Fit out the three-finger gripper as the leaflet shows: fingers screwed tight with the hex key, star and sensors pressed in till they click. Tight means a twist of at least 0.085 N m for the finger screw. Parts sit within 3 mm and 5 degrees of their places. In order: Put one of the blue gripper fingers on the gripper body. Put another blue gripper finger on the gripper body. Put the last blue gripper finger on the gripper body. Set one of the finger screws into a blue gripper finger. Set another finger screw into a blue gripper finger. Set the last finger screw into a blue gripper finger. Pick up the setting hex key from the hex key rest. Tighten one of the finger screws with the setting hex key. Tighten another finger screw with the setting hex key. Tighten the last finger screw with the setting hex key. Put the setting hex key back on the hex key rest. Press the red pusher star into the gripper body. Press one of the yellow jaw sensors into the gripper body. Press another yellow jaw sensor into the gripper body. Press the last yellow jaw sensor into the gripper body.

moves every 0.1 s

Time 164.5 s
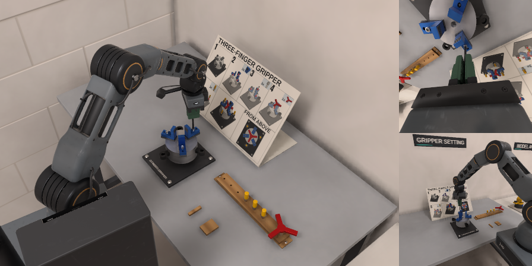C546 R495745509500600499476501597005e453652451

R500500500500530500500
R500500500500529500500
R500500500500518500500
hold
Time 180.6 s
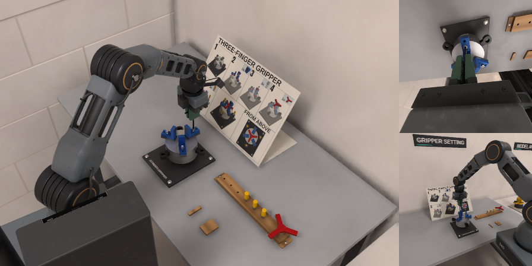C546 R495746509499600499552500414005e453652451

R500502500500556500500
R500502500500556500500
R500502500500557500500
R500502500500557500500
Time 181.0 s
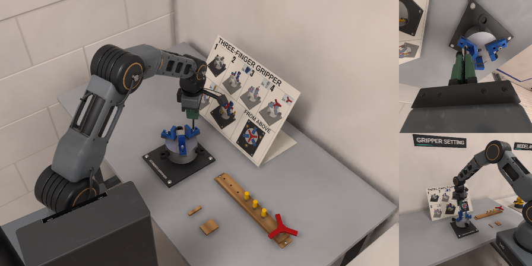C546 R495746509499600499481499402005e453652451

R500502500500556500500
R500502500500556500500
R500502500500556500500
R500502500500556500500
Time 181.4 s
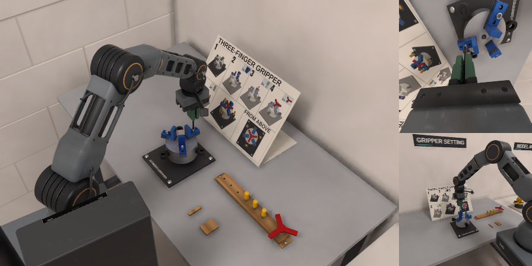C546 R495746509499600499415499448005e453652451

R500502500500557500500
R500502500500557500500
R500501500500552500500
R500499500500533500500
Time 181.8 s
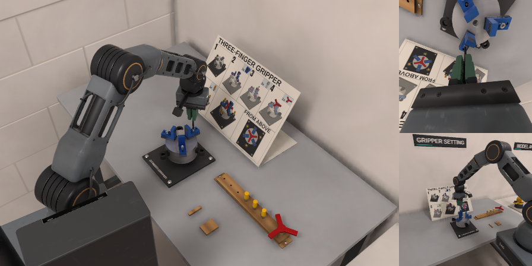C546 R495746509500600500405500533005e453652451

R500496500500508500500
R500496500500477500500
R500497500500454500500
R500500500500444500500
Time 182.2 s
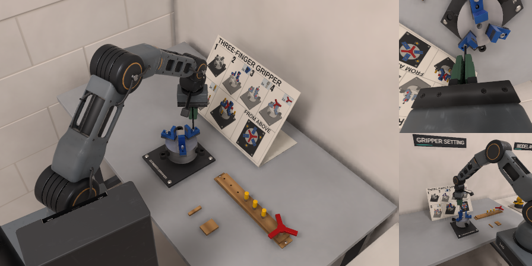C546 R495745509500600499400499491005e453652450

R500500500500442500500
R500500500500441500500
R500500500500441500500
R500500500500441500500
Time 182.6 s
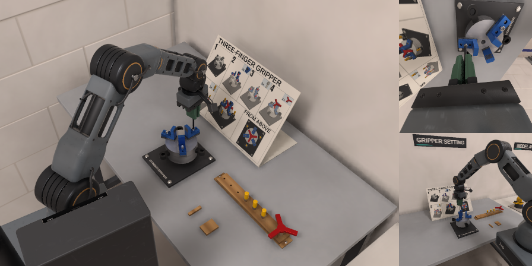C546 R495745509500600499444499417005e453652450

R500500500500441500500
R500500500500442500500
R500500500500441500500
R500500500500441500500
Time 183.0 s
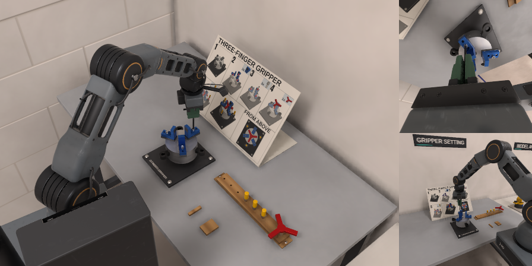C546 R495745509500600500529500404005e453652450

R500500500500441500500
R500500500500441500500
R500500500500441500500
R500500500500441500500
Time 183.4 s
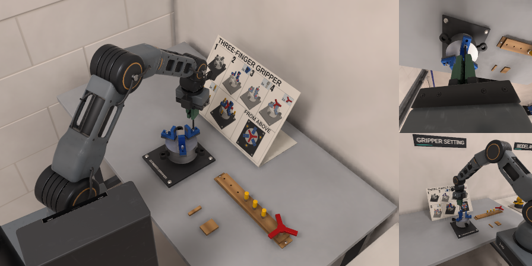C546 R495745509499600500592500462005e453652450

R500500500500441500500
R500500500500441500500
R500500500500441500500
R500500500500441500500
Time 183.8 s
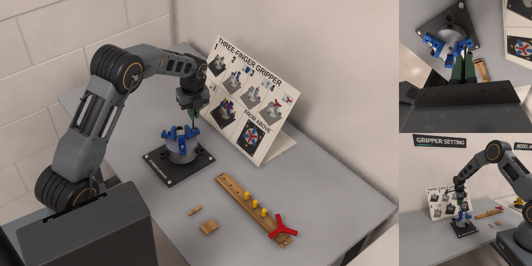C546 R495745509499600499588501547005e453652451

R500500500500441500500
R500499500501441500500
R500499500501441500500
R500500499500442499500
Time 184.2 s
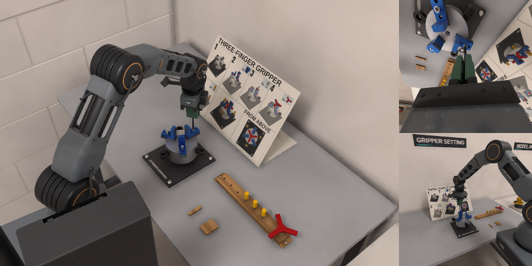C546 R495744509499600500519500598005e453652450

R500501499500445499500
R500503500500466500500
R500504500500488500500
R500503500
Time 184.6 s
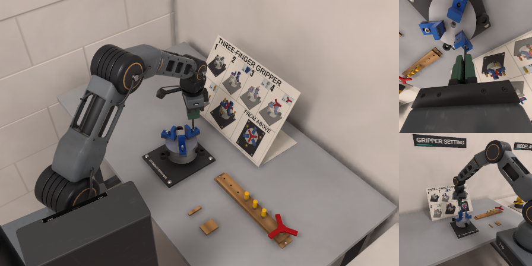C546 R495746509500600500477500597005e453652451

hold
hold
R500501500500524501500
R500501500500549501500
R499501500500558500500
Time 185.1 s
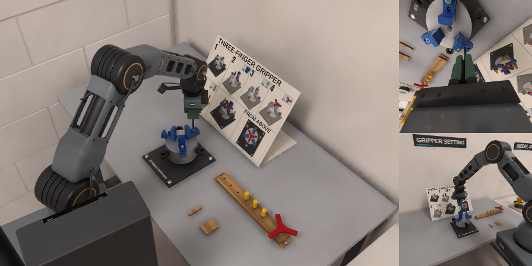C546 R495746509499600500513500599005e453652451

R499501500500559500500
R500501500500559500500
R500501501500559501500
R500501501500559501500
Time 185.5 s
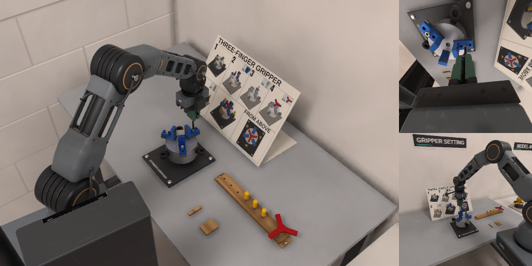C546 R495746509500600500585501553005e453652451

R500501501500559500500
R500501500500558500500
R500501500500559500500
R500501500500559500500
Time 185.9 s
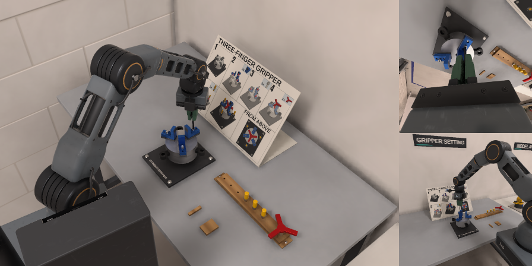C546 R495746509500600499595500467005e453652451

R500501501500559500500
R500501500500559500500
R500501500501559500500
R500501500501559500500
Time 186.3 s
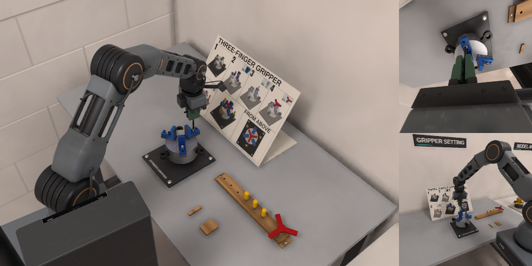C546 R495746509500600500535500406005e453652451

R500501500500559501500
R501501501500559501500
R500501500500559500500
R500501500500559500500
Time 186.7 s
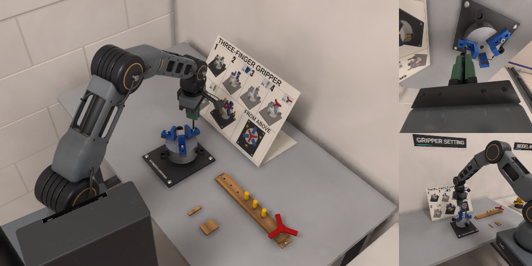C546 R495746509499600500459499409005e453652451

R500500500500559500500
R500500500500559500500
R500500500500558500500
R500500500500558500500
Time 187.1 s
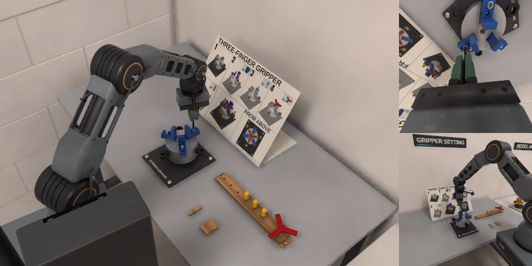C546 R495746509500600500401500485005e453652451

R500500500500555500500
R500498500499535500500
R500496500500508500500
R500496500500477500500
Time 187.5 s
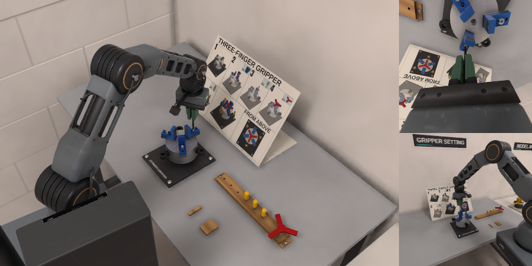C546 R495745509500600500406500534005e453652451

R500498500500453500500
R500500500500443500500
R500501500500442500500
R500500500500441500500
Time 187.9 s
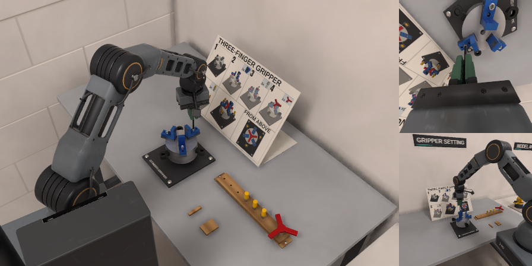C546 R495745509500600500405500469005e453652450

R500500500500441500500
R500500500500442500500
R500500500500441500500
R500500500500441500500
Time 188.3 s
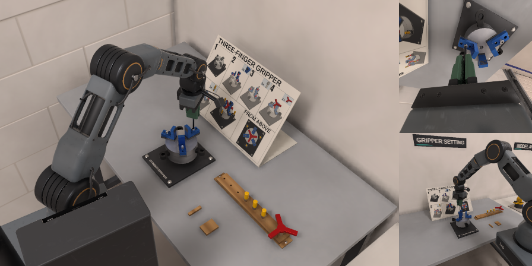C546 R495745509500600500474500403005e453652451

R500500500500441500500
R500500500500441500500
R500500500500442500500
R500500500500441500500
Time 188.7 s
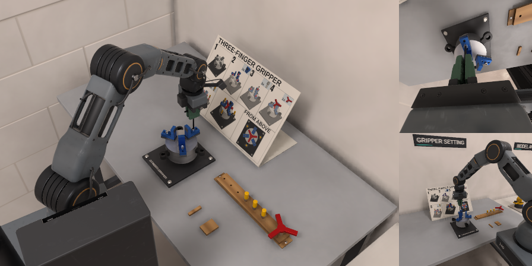C546 R495745509499600500559500419005e453652451

R500500500500441500500
R500500500500441500500
R500500500500441500500
R500499500500441500500
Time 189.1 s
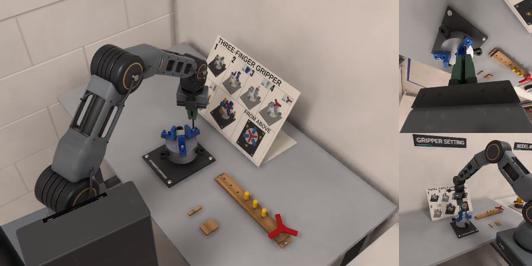C546 R495745509499600499600501495005e453652451

R500499500500442500500
R500500500501442500500
R500500500501441500500
R500500499500441499500
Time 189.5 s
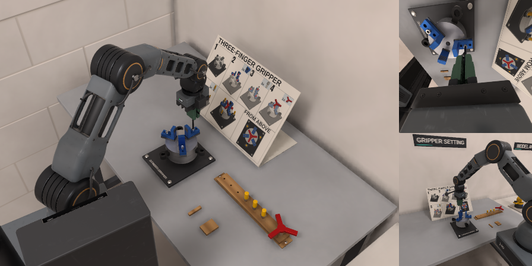C546 R495745509499600500567501574005e453652451

R500500500500442499500
R499500500500441500500
R500500500500445500500
R500502500500466500500
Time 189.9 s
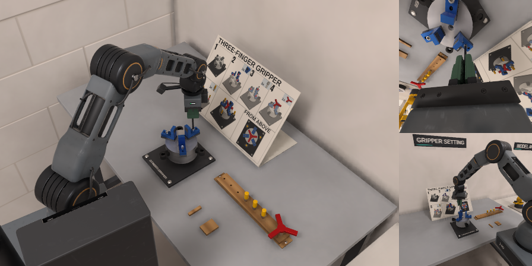C546 R495745509500600499488501599005e453652451

R500505500500487500500
hold
hold
R500501500500525500500
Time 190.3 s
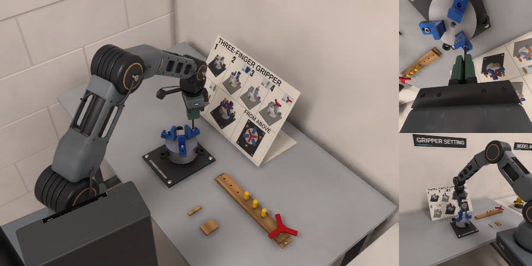C546 R495746509500600499476500597005e453652451

R500501500500550500500
R500501500500559500500
R500501500500559500500
R500501500500560500500
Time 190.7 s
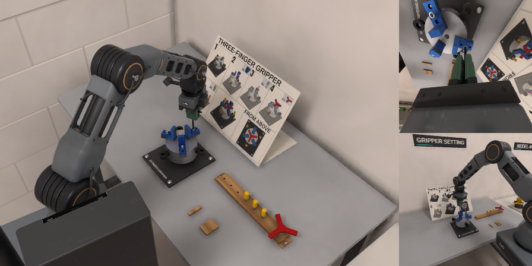C546 R495746509500600499553501585005e453652451

R500501500500560501500
R500501500500560501500
R500501500500560500500
R499501500500560500500
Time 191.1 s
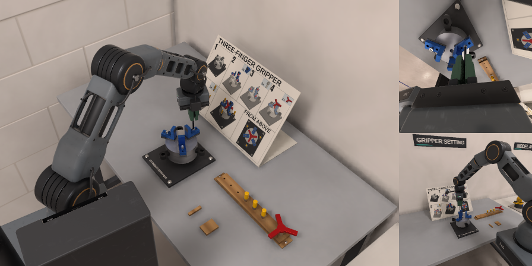C546 R495746509499600499597501523005e453652451

R500501500500560500500
R500501501500559500500
R500501501500559500500
R500501500500560500500
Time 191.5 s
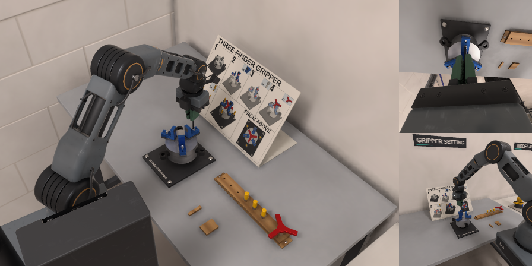C546 R495746509500600499572500431005e453652451

R500501500501560500500
R500501500500559500500
R500501500500559501500
R500501500500560500500
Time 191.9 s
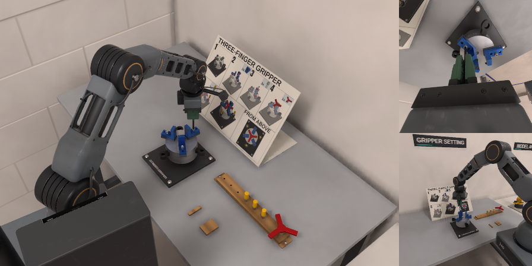C546 R495746509499600499503499400005e453652451

R500501500500560500500
R500501500500559500500
R500501500500559500500
R500501500500560500500
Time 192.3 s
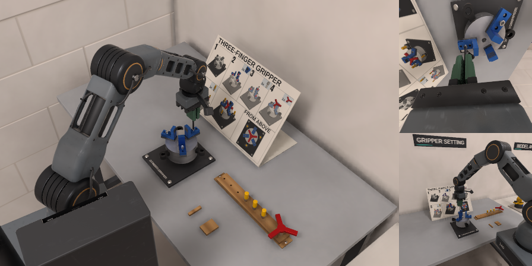C546 R495746509500600500417499444005e453652451

R500501500500559500500
R500501500500559501500
R500500500500555501500
R500498500500534500500
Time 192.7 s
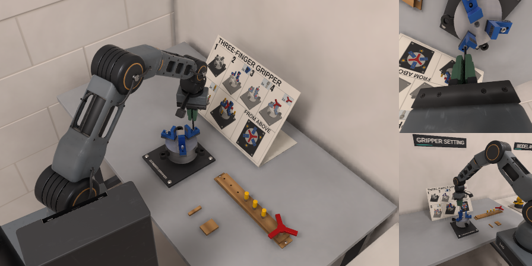C546 R495746509499600500404499527005e453652451

R500496500500508500500
R500496500500477500500
R500498500500453500500
R500500500500443500500
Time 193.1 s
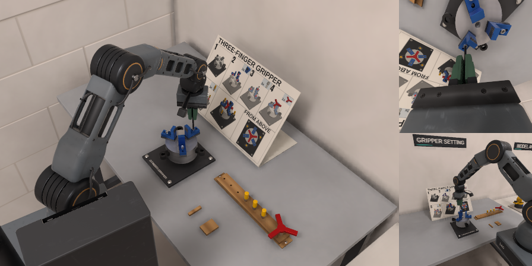C546 R495745509499600500401499512005e453652451

R500500500500441500500
R500500500500442500500
R500500500500442500500
R500500500500441500500
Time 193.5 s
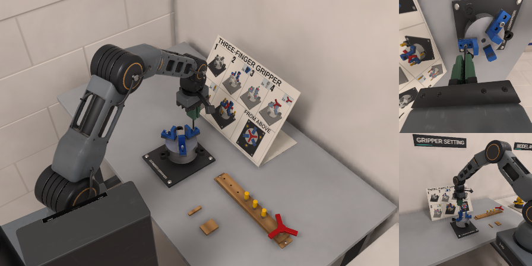C546 R495745509499600499435499424005e453652451

R500500500501441500500
R500500500501441500500
R500500500500441500500
R500500500500442500500
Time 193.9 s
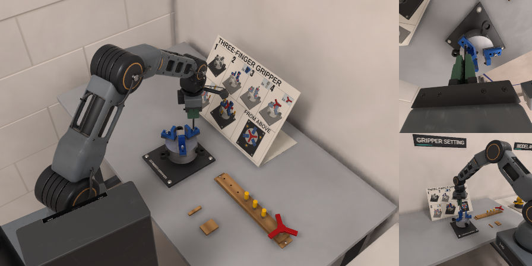C546 R495745509499600500508500400005e453652451

R500500500500441500500
R500500499500441499500
R500500500500441499500
R500500500500441500500
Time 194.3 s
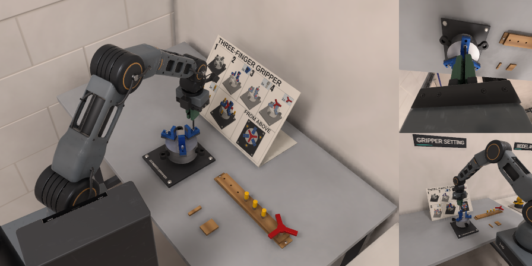C546 R495745509500600500588500452005e453652451

R500500500500441500500
R500500500500441500500
R500500500500441500500
R500500500500441500500
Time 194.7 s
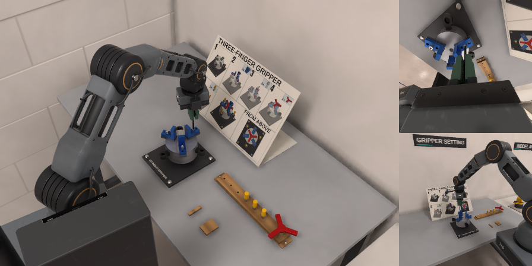C546 R495745509499600499596501527005e453652451

R500500500500441500500
R500499500500442500500
R500500500501441500500
R500500500501440500500
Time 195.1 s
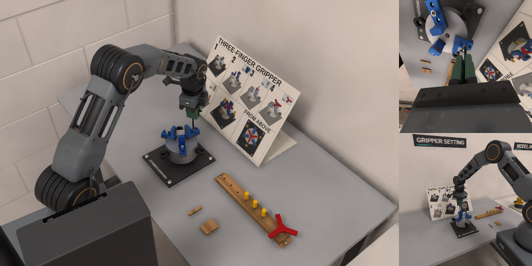C546 R495745509499600500529501596005e453652451

R500500500500445500500
R500502500500466499500
R499505500
R500504500500498500500
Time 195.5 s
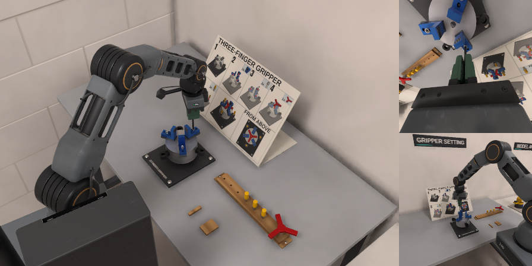C546 R495746509500600500477500597005e453652451

hold
hold
hold
R500502500500525500500
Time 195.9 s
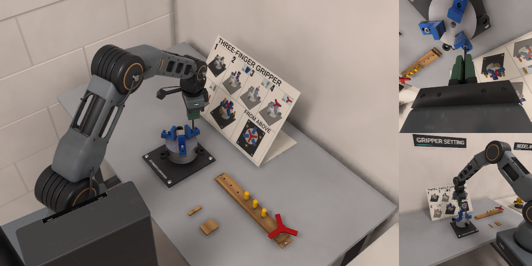C546 R495746509499600500476500597005e453652451

R500502500500550500500
R500502500500559500500
R500502500500560500500
R500501500500561500500
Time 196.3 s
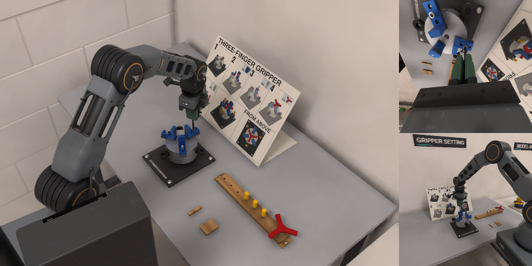C546 R495746509500600500553501585005e453652451

R500501500500559500500
R500501500500559500500
R500501500500560501500
R500501500500561501500
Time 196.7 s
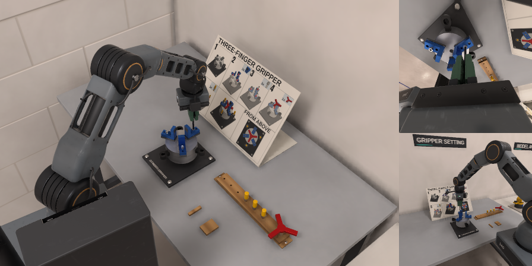C546 R495746509500600500597500524005e453652451

R500501501500560500500
R500501501500559500500
R500501500500559500500
R500501500500560500500
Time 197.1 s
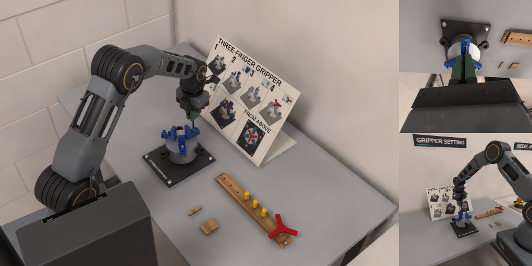C546 R495746509499600499572500431005e453652451

R500501500500560500500
R500501500500559500500
R500501500500559500500
R500501500500559500500
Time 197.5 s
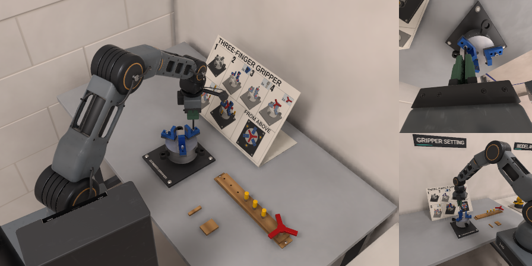C546 R495746509499600499503499400005e453652451

R500501500500559500500
R500501500500559500500
R500501500500560500500
R500501500500560500500
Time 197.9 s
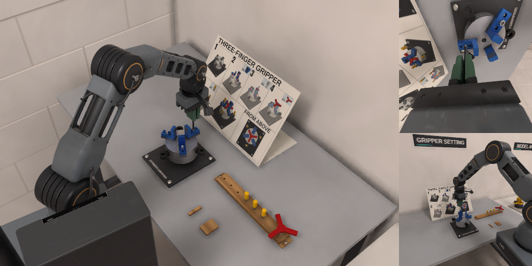C546 R495746509499600500417499444005e453652451

R500501500500559500500
R500501500500559500500
R500500500500555500500
R500498500500534500500
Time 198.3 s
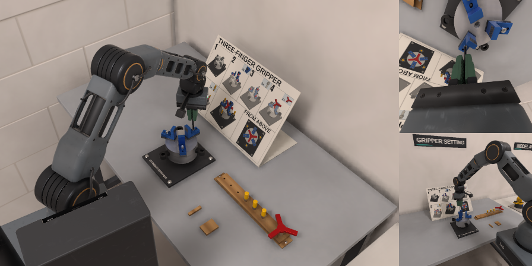C546 R495746509500600500404500526005e453652451

R500496500500509500500
R500496500500477500500
R500498500500453500500
R500500500500443500500
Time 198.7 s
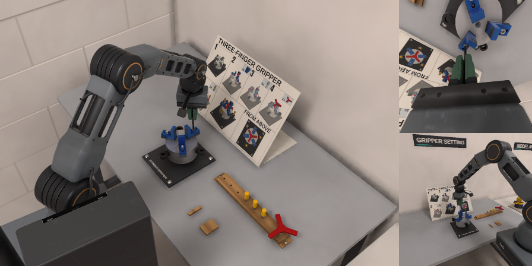C546 R495745509500600500400500501005e453652451

R500500500500442500500
R500500499500442500500
R500500500500441500500
R500500500500441500500
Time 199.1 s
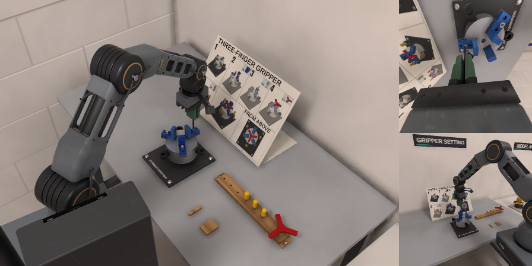C546 R495745509500600500436499423005e453652451

R500500500500441500500
R500500500500441500500
R500500500500441500500
R500500500500441500500
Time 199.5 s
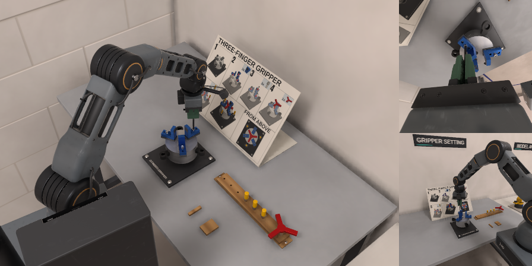C546 R495745509499600500519500402005e453652451

R500500500500441500500
R500499500500441500500
R500499500500441500500
R500500500500442500500
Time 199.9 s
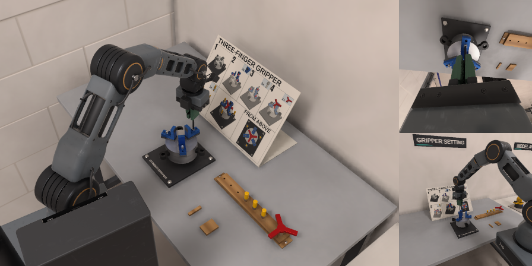C546 R495745509499600499582500443005e453652451

R500500500500441500500
R500500500500441500500
R500500500501441500500
R500500500501441500500
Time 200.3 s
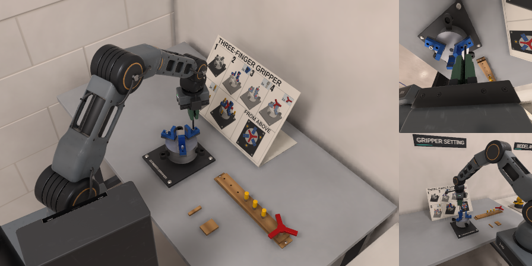C546 R495745509499600500593501538005e453652451

R500500500500441499500
R500500500500441499500
R499500500500441500500
R500500500500441500500
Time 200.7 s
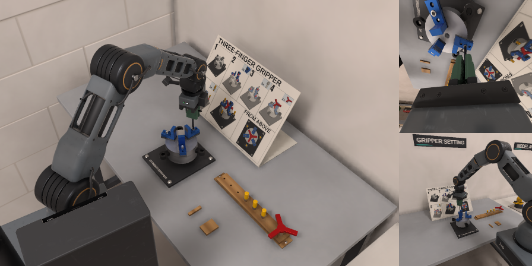C546 R495745509500600500539501592005e453652451

R500500500500445500500
R500502500500466500500
R500505500500488500500
hold
